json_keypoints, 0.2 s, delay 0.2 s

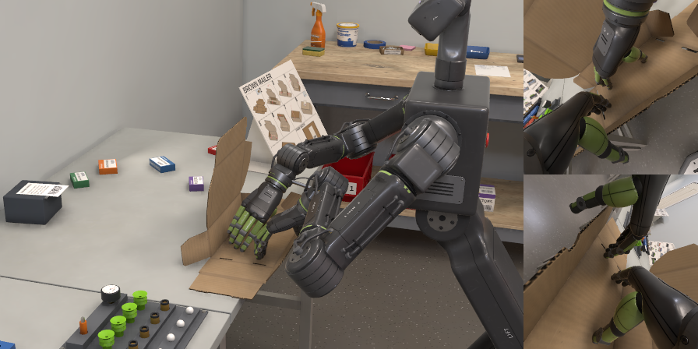R 458 12 864, 41 -3 -91, 11 99 2, 96, tips 14 -12 122, 21 106 124, 4 106 126, -13 107 122, -28 104 102. L 353 97 873, 0 5 -100, -100 2 0, 89, tips 15 5 125, 21 -99 125, 4 -99 125, -12 -99 122, -28 -99 105. Base. Camera -28 1659 1704, 25 -90 -36, -96 -27 1
{"right": {"points": [409.1, 15.0, 973.6, 452.0, -46.0, 863.1, 464.9, 69.2, 865.4], "thumb": [13.8, -11.6, 122.1], "index": [21.2, 105.9, 124.1], "middle": [4.1, 106.0, 125.5], "ring": [-12.6, 107.0, 121.6], "little": [-28.1, 104.3, 102.2]}, "left": {"points": [352.2, 91.4, 993.2, 298.3, 98.2, 873.2, 407.2, 96.1, 873.6], "thumb": [15.0, 5.1, 124.6], "index": [20.9, -98.8, 125.3], "middle": [4.2, -98.7, 125.1], "ring": [-12.1, -98.8, 122.0], "little": [-28.2, -99.3, 105.0]}, "base": [0.0, 0.0, 0.000]}

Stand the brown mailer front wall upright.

{"right": {"points": [410.8, 13.0, 960.1, 452.7, -45.2, 850.0, 465.1, 61.3, 850.6], "thumb": [19.3, -8.1, 123.0], "index": [24.2, 101.4, 125.9], "middle": [4.1, 106.2, 125.5], "ring": [-12.3, 107.3, 122.0], "little": [-28.0, 104.6, 102.3]}, "left": {"points": [383.0, 91.5, 996.4, 315.6, 98.4, 883.4, 423.6, 96.4, 871.1], "thumb": [15.3, 4.6, 124.7], "index": [21.7, -98.4, 125.3], "middle": [4.2, -98.5, 125.1], "ring": [-12.1, -98.6, 122.0], "little": [-28.1, -100.2, 104.9]}}
